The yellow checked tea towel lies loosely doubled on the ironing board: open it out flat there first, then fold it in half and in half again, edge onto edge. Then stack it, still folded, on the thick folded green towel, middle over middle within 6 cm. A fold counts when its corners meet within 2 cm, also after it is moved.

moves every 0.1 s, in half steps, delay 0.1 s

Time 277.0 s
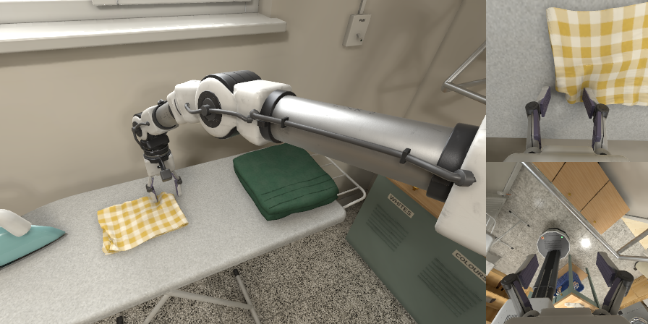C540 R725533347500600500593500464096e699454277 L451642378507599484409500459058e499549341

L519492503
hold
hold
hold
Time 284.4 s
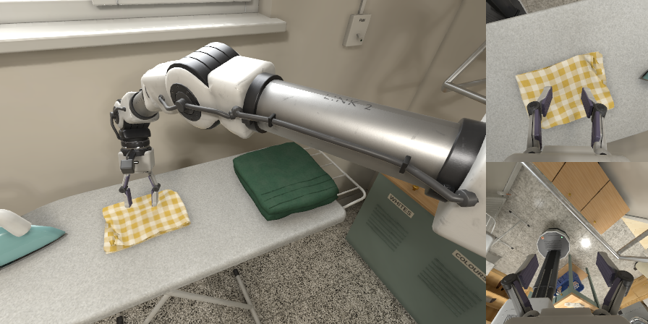C540 R725533347500600500593500464096e699454276 L442629357504591459401498485040e491539334

L492516424498462496475
L494518434500466497500
L498524451498474499500
L500528466498484499500
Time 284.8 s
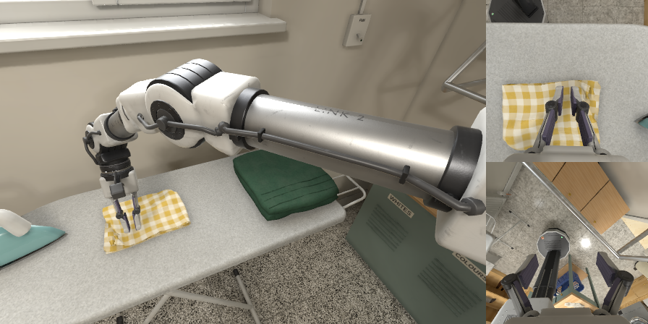C540 R725533347500600500593500464096e699454276 L439634343517591461408500461013e486542327

L502534483498492499500
L504530493
L503518497
L503502497
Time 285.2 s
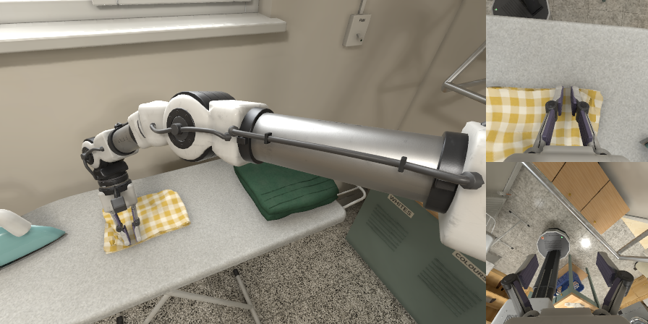C540 R725533347500600500593500464096e699454277 L439640340519590461410500456013e489552329

hold
L504498495502500501500
hold
hold
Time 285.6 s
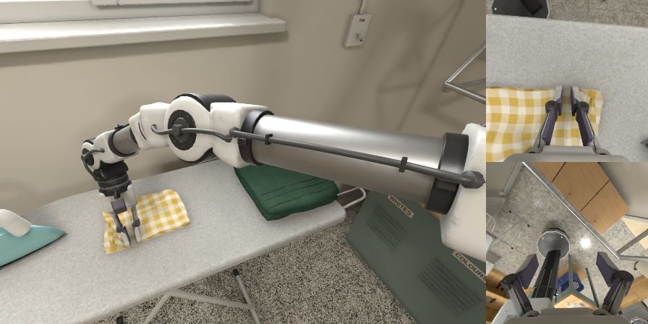C540 R725533347500600500593500464096e699454276 L439640340519590462410500456013e490553329

L493498483502500501500
L485498474506500502500
L488498477
L498498487
